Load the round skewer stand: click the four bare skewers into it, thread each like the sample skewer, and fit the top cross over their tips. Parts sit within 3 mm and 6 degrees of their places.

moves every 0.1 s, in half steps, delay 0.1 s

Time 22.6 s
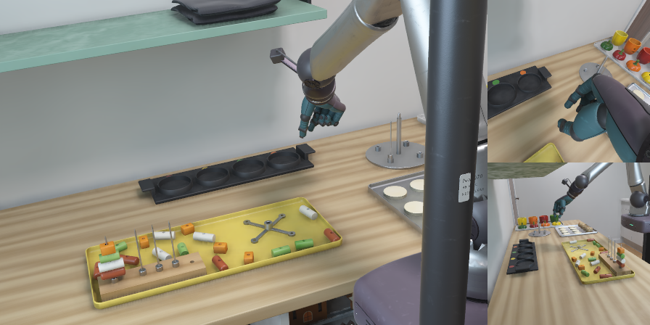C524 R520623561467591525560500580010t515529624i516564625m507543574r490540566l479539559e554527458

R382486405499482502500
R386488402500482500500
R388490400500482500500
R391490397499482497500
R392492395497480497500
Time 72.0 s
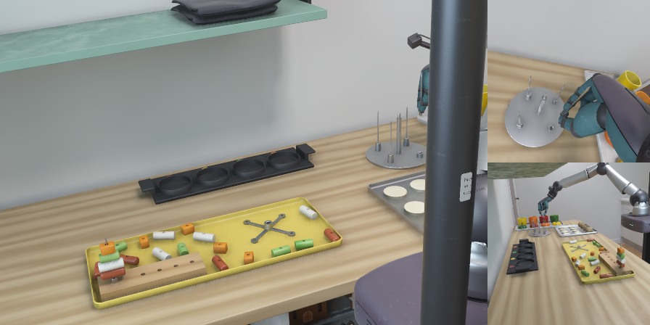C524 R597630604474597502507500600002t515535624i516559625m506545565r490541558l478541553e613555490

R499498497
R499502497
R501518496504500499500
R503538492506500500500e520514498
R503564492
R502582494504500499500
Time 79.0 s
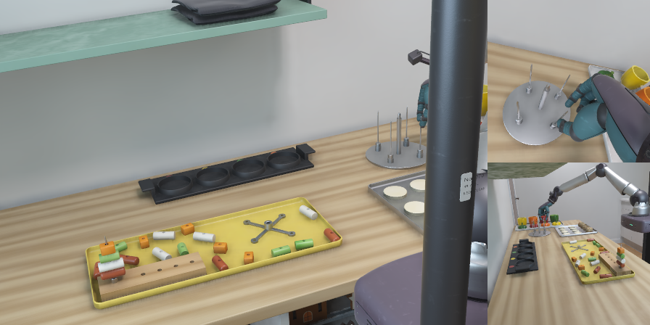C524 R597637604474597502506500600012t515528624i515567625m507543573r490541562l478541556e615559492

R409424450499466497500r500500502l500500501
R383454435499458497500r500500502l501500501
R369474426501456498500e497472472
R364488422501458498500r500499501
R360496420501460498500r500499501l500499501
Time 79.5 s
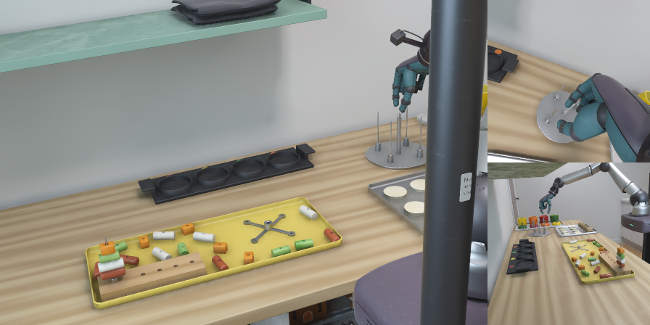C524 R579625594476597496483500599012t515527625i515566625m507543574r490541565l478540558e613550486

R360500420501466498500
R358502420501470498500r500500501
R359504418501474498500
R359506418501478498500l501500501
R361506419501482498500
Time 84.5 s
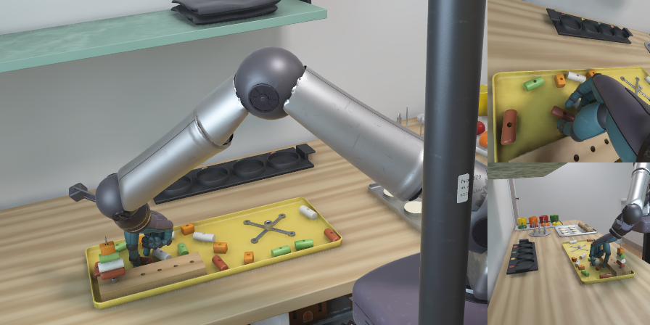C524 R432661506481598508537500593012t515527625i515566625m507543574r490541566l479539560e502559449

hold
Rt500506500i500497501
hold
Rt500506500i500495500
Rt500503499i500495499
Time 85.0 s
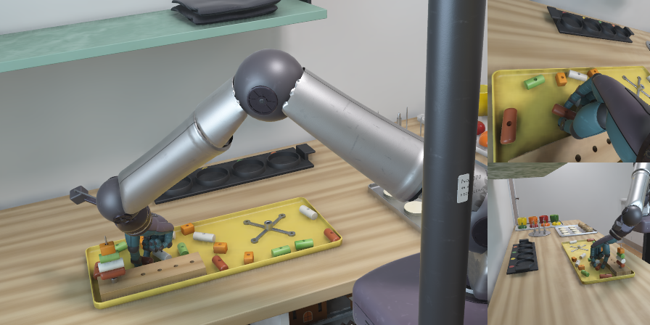C524 R432662506481598508537500593007t515531625i515564626m507543574r490541566l479539560e502560449

Rt501505498i501494498m500500498r500500498l500500498
Rt500506498i501494498m500500497r500500497
Ri501495499m500500497r500500497l500500497
Rt500505499m500500497r500500497
Rm500500497l500501498
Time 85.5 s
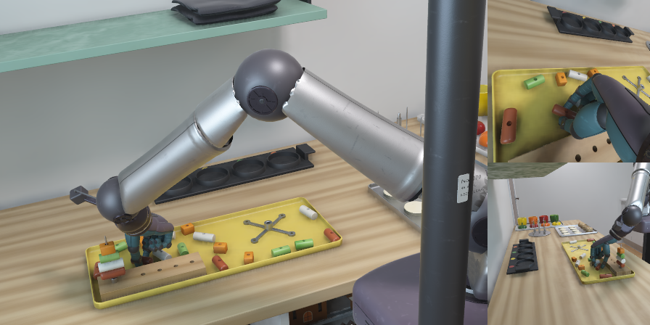C524 R432662506481598508537500593004t515533624i516562626m507543571r490540563l479539557e502560449

hold
hold
R503472499
R509446505
R530422523500496500500
R558416545500494500500e559432520
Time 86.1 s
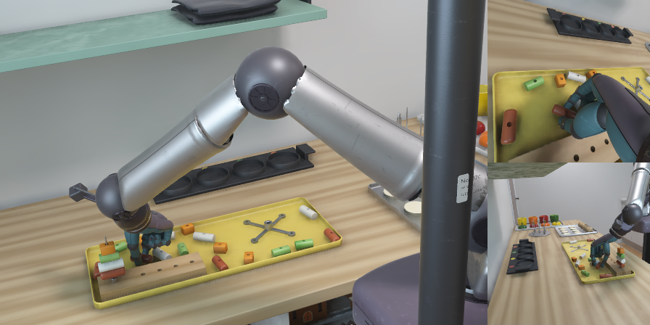C524 R432659506481598508537500593004t515533624i516562626m507543569r490540562l478540556e503559449

R587424568500490500500t501505499r500501499e573426529
R607438583500488500500
R617452591500486500500
R622460595500486500500
R623464597500486500500
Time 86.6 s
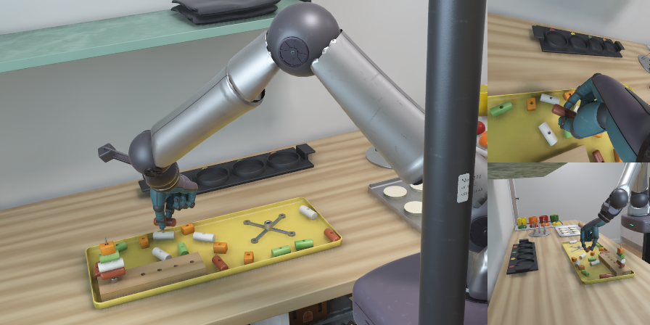C524 R445647517480598507532500595004t515533624i516562626m507543569r490541561l478540555e516545453

R625468598500486500500
R627470598501486498500
R627472598501486498500
R627472598501486498500
R625474598500486500500
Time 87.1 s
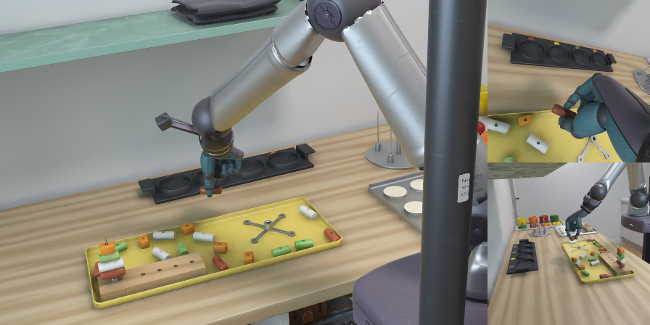C524 R471640537480598504522500598004t515533624i516562626m507543569r490541561l478540555e530537459

R625474598500486500500
R627474598502488501500
R627474598502486501500
R627474598502486501500
R627476598500486500500
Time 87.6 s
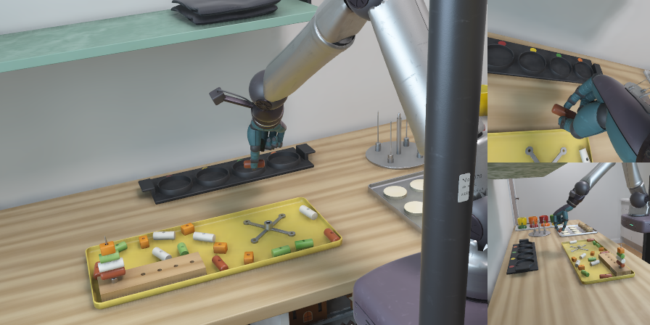C524 R492636554480598503514500599004t515533624i516562626m507543569r490541561l478540555e544533468

R627476598500486500500e606506566
R627476598500486500500
R629476599501486503500
R629476599501486503500
R629476599501486503500
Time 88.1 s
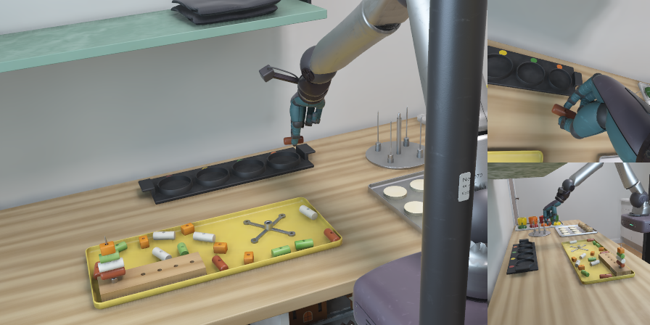C524 R518631575480598500503500600004t515533624i516562626m507543569r490541561l478540555e564534480

R629476599502486501500
R629476599502486501500
R630476597502486501500
R627476598502486501500
R627478598500486500500
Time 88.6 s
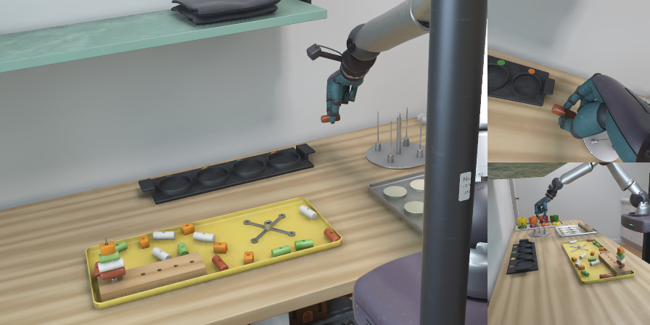C524 R543627594480598499494500600004t515533624i516562626m507543569r490541561l478540555e585543491

R627480598500486500500
R626490596499486502500
R617504591501486503500e551614566
R592526570
R565542545502494501500
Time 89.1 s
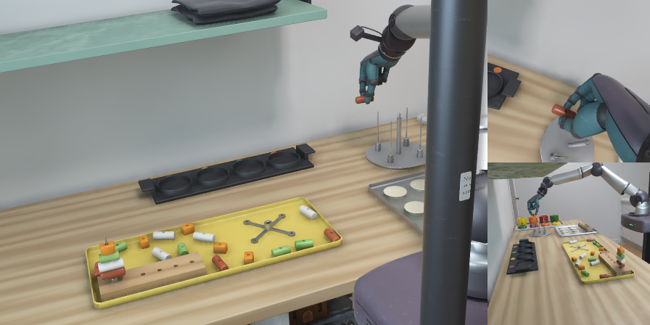C524 R566624613480598496484500599004t515533624i516562626m507543569r490541561l478540555e599560502

R535536522
hold
hold
hold
hold
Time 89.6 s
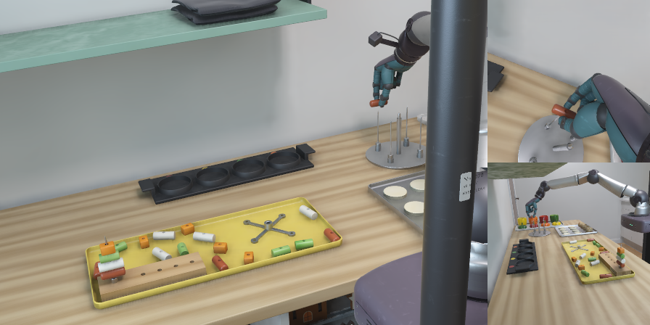C524 R575630619479598496482500598004t515533624i516562626m507543569r490541561l478540555e602569507

hold
hold
R497498497500498500500
hold
R497498497
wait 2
R499502496504504499500
R500508494508508501500
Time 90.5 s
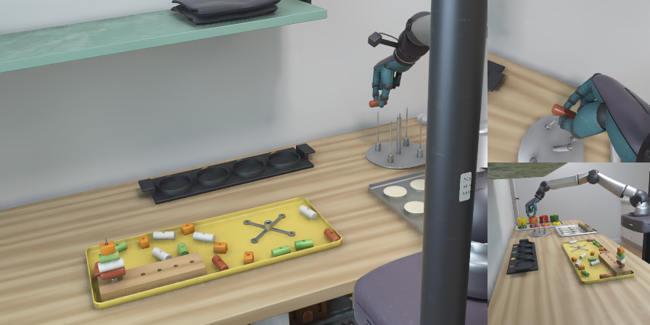C524 R574630619479598496481500598004t515533624i516562626m507543569r490541561l478540555e602570507

R500514494508508501500
R500522494
R499530496
R499540497
R499560497
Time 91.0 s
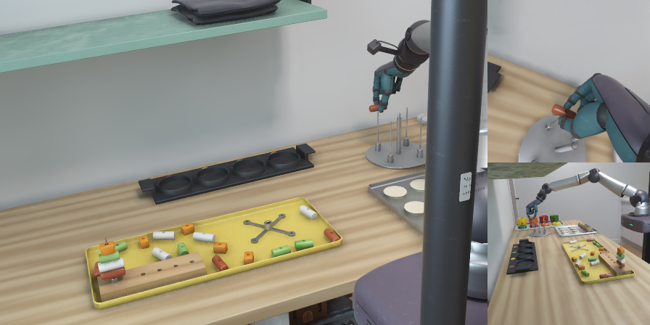C524 R574634619479598501485496599004t515533624i516562626m507543569r490541561l478540555e603568505

R499580497
R499594497
R499594497
R499578497
R499558497t501503499i500496499
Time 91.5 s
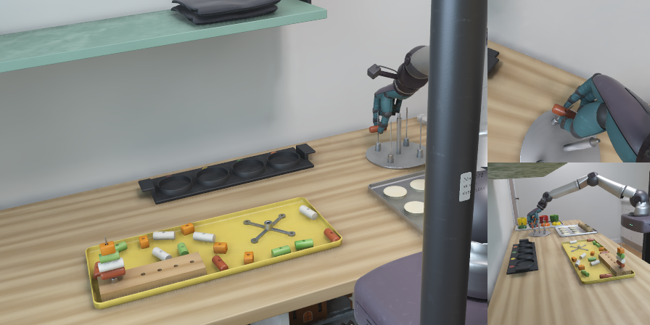C524 R574650619479598501485496599004t515533624i516562626m507543569r490541561l478540555e605573508

R499534497t500501500i500499500
Rt500499500i500501500
Rt500497500i500503500
Rt500495500i500505500
hold
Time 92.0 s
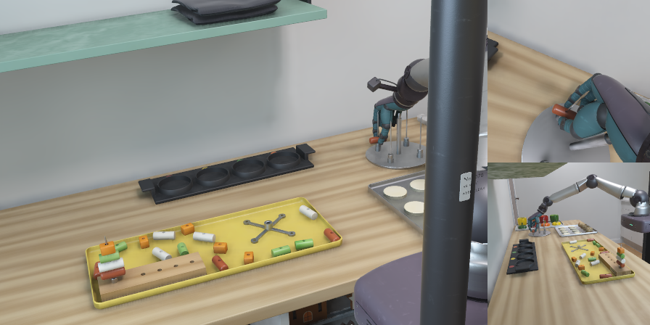C524 R574656619479598501485496599008t515531624i515565626m507543569r490541561l478540555e605577509

Rt500497500i500502500m500500502r500500502l500500501
Ri500499500l500500502
Rm500500502r500500502
Ri500499499m499500502r500500502l500500502
Rm499500502r500500502
Rm500500502
Rm500500502r500499501l500499501
Rr500499501
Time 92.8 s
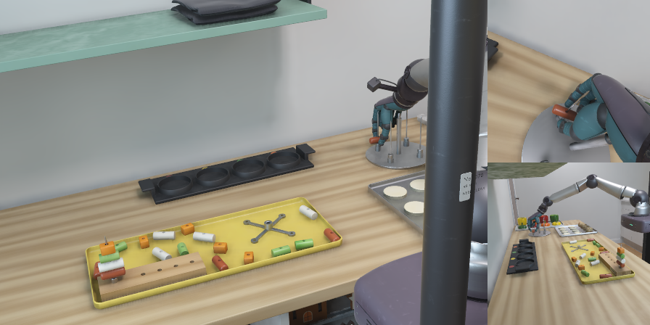C524 R574656619479598501485496599012t515527624i516567625m506543573r490541565l478540559e605577509

Rr500499501
R501494498l501499501
R501470498
R501440498l501500500
R499400497
R498372495
R489360488499496502500
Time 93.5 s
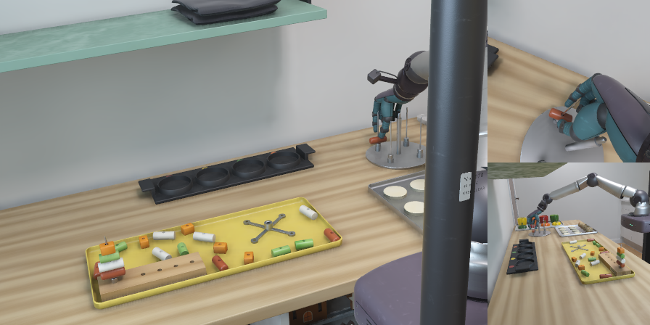C524 R574649619479598501485496599012t515527624i516567625m506543574r490540566l479539560e605574508

R475366479498488506500e500458475
R450398460496476511500
R427434441495464515500
R409468427494456517500
R399488419494452519500
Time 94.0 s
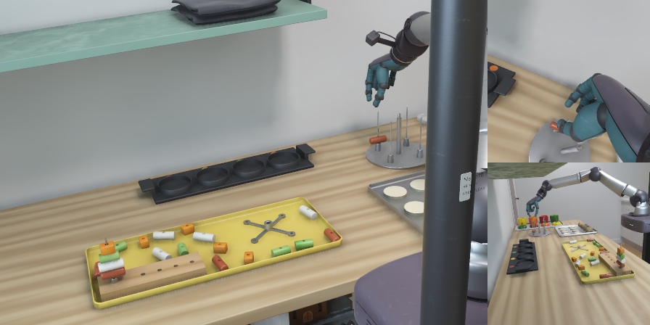C524 R568627615475597497475496597012t515527624i516567625m506543574r490540566l479539560e605565503

R391500416492450516500
R387506415490448516500
R384510414491448514500
R384514412492446512500
R382514411493446508500
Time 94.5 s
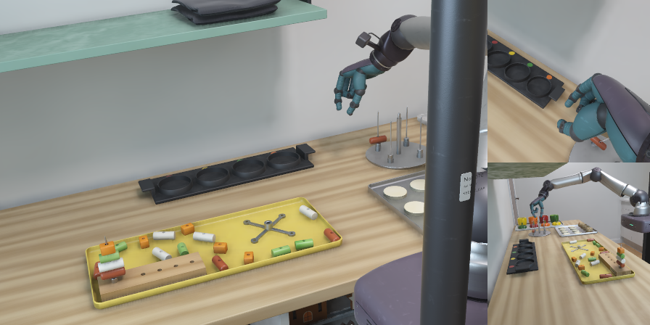C524 R547626599468593483446497584012t515527624i516567625m506543574r490540566l479539560e608566503

R381514409492446506500e478528526
R379516408492446504500
R379518408492446504500
R379518408495446502500
R377518407497446501500
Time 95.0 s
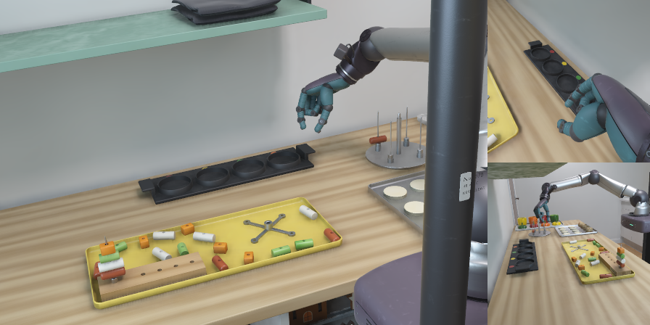C524 R524629581473591467420498559012t515527624i516567625m506543574r490540566l479539560e604571507

R377516407500446500500
R377516407501446498500
R378516405503446499500
R378518405505446498500
R378518405507446498500
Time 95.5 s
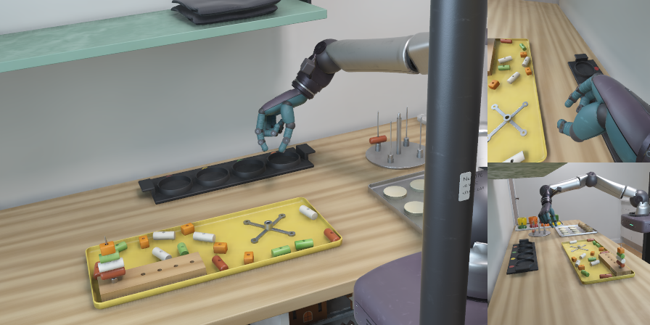C524 R501633564487591459404499527012t515527624i516567625m506543574r490540566l479539560e591574513

R378518405509446499500e405526518
R380518406511448499500
R382518405513448500500
R382518405515448501500
R384518405516448503500
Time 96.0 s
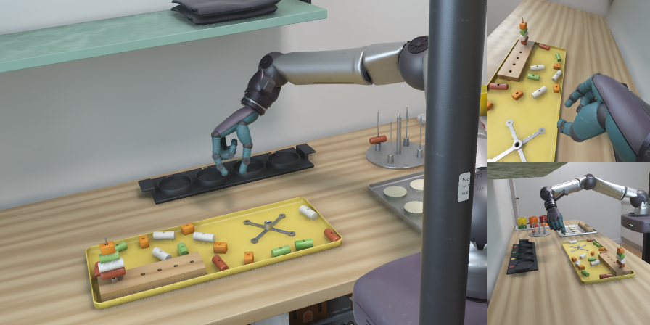C524 R478637546502593463400499492012t515527624i516567625m506543574r490540566l479539560e572578517

R386520406517450506500
R388520407519450506500
R392524408520450509500
R394528409522450510500
R397538412521452512500
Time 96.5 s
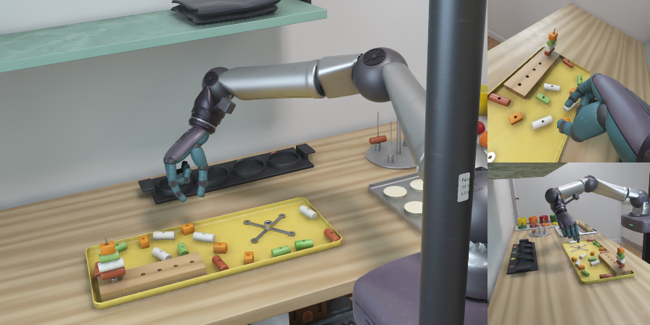C524 R456641529510597476409500458012t515527624i516567625m506543574r490540566l479539560e551581515

R405548419521456513500e407540475
R426560437517466512500e430546482
R454562457512478508500
R478546478
R493526489
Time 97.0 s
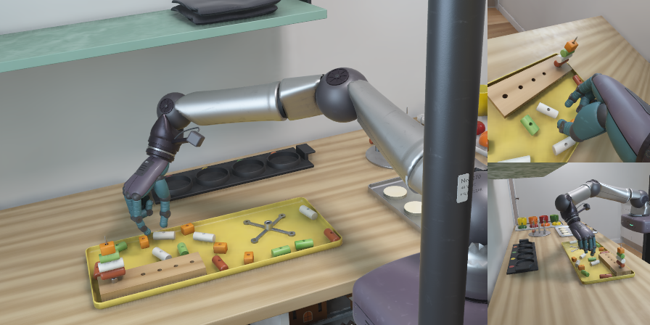C524 R438651516508599491424501435012t515527624i516567625m506543574r490540566l479539560e535588511

R499510496501498503500
hold
hold
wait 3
R504498499
hold
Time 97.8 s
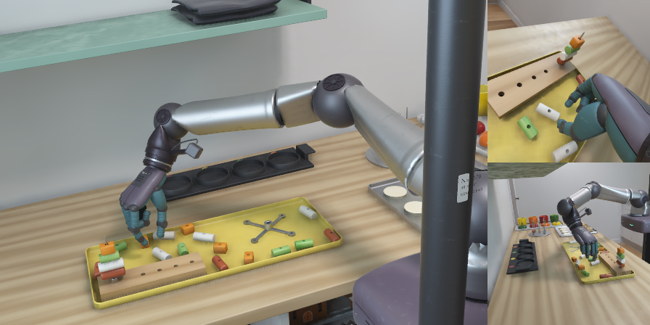C524 R437655515507600493425500434012t515527624i516567625m506543574r490540566l479539560e534590511

hold
R504498499
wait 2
R515504486498500499500
R524512474
R526522473
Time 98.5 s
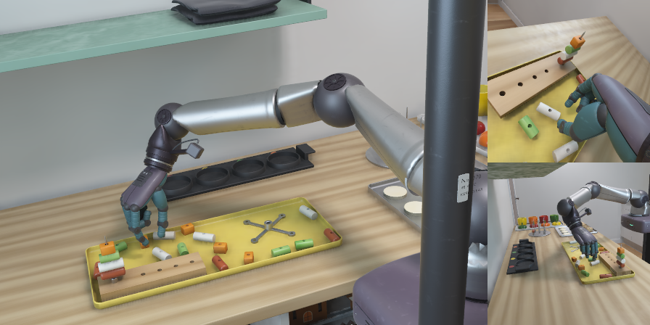C524 R437655515507599493425500434012t515527624i516567625m506543574r490540566l479539560e535590511

R519530481
R512534489
R506532496
R503522497
R503510499
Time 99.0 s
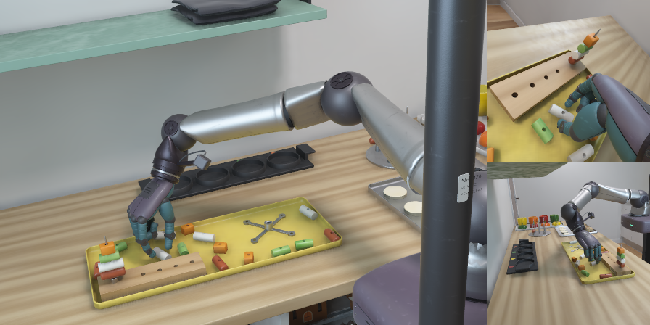C524 R441660511507599492425500434012t515527624i516567625m506543574r490540566l479539560e538590513

hold
Rt500505500i500497500
hold
Rt500505500i500496500
Rt500503500i500496500
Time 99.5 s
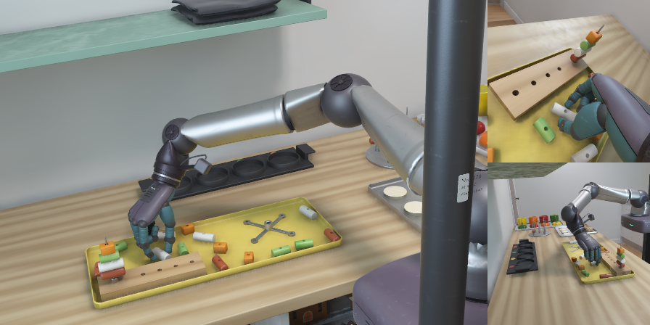C524 R441662511507599492425500434008t515531624i516565625m506543574r490540566l479539560e538591513

Ri500496500
Rt500503499i500498499
Rt500504499i500497499m500500498r500501498l500500498
Rt500506499i500496499m500500497r500500497
Rm500500497r500500497l500500497
Rm500500497r500500497
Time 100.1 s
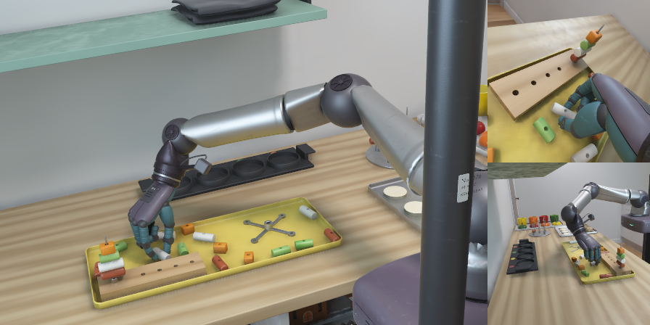C524 R441662511507599492425500434004t515533624i515562625m506543572r490540564l479539558e538591513

Rl500501498
hold
hold
R503474499
R508450503500502500500
R529422520499512502500
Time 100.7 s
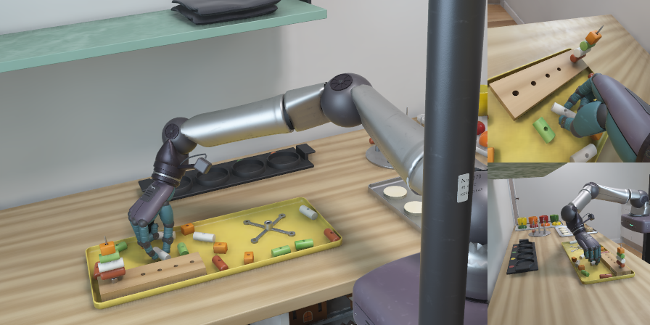C524 R441661511507599492425500434003t515534625i515562625m506543569r490540561l479540555e538591513

R554412540499524502500
R582420562500536500500
R602436577500544500500e618438513
R614452588500548500500e626444509
R619460591500552500500e626450503
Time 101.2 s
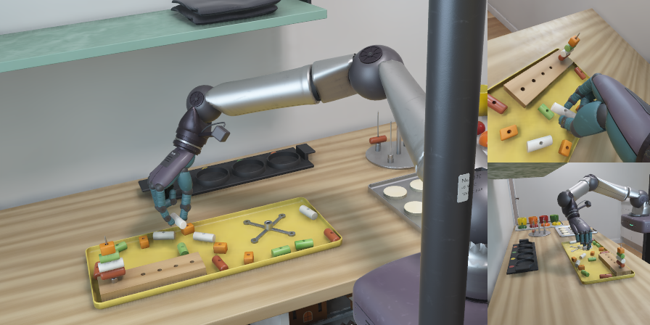C524 R451647519506599491416500446003t515534625i515562625m506543569r490540561l479540555e551579514

R619466591498552499500
R619468591498552499500
R621472592500552500500
R620472594500554500500
R621474592500554500500
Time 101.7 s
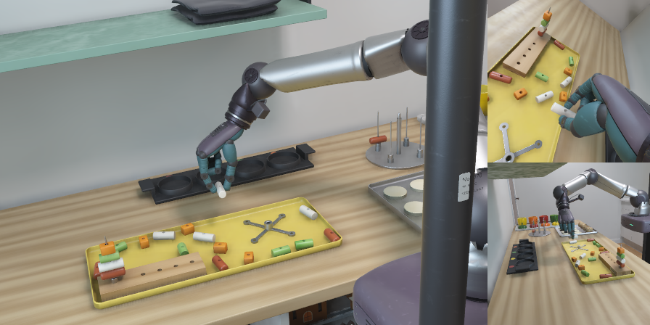C524 R475640539502599489402500482003t515534625i515562625m506543569r490540561l479540555e575570513

R620474594500554500500
R621474592500552500500
R620474594500552500500
R621474592501552498500e560476468
R618474593501552498500e553478469
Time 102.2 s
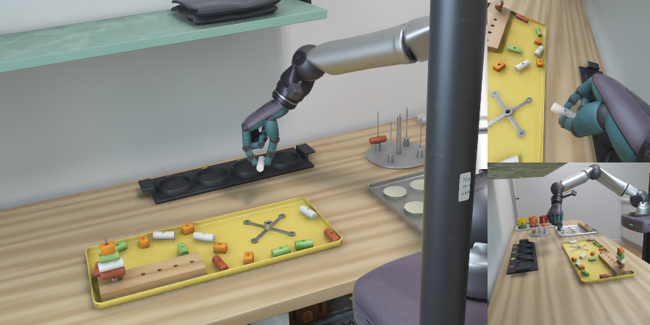C524 R498635557498599489401499517003t515534625i515562625m506543569r490540561l479540555e591562506

R619476591501554498500
R618476593500554500500
R618474593500554500500
R620474594500552500500
R618474593500552500500
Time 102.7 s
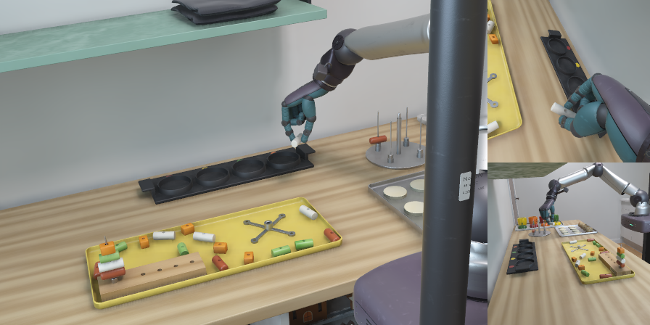C524 R521631575494599490414500551003t515534625i515562625m506543569r490540561l479540555e600558501

R620474594500552500500
R618474593500552500500
R618476593503554499500
R616478593503554499500
R616478593503554499500
